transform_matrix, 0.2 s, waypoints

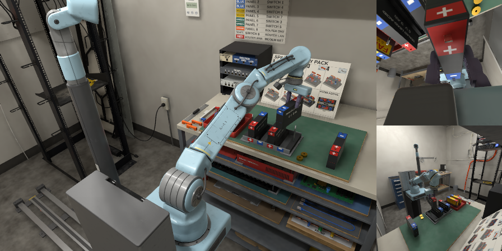R 710 -101 234, -19 4 -98, -22 -98 0, 34. Base. Camera -372 -425 836, 64 55 -54, 60 -79 -9
matrix: 0.956 -0.222 -0.194 0.710 -0.218 -0.975 0.041 -0.101 -0.198 0.003 -0.980 0.234; gripper: 0.034
base: 0.000 0.000 0.000

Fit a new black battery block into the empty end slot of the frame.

matrix: 0.977 -0.047 -0.206 0.710 -0.047 -0.999 0.004 -0.095 -0.206 0.005 -0.979 0.229; gripper: 0.025
